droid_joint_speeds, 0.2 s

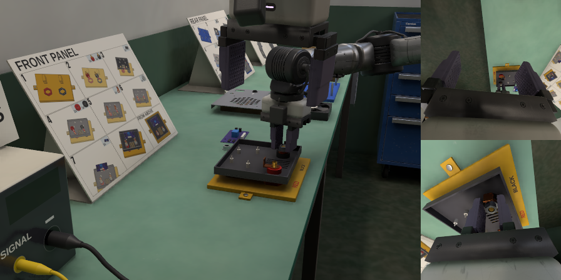R joints 61 59 -66 109 -104 93 167, 484 -326 61, 0 0 -100, -86 51 0, 23. L joints 105 30 -87 90 104 -97 123, 547 114 294, 1 -5 -100, 87 -49 4, 94. Torso joints 239. Camera 585 619 410, 6 -94 -34, -100 -7 0

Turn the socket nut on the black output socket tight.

[0.05, 0.00, -0.07, -0.02, -0.02, 0.00, -1.05, 0.67, 0.00, 0.00, 0.00, 0.00, 0.00, 0.00, 0.00, 0.00, 0.000]
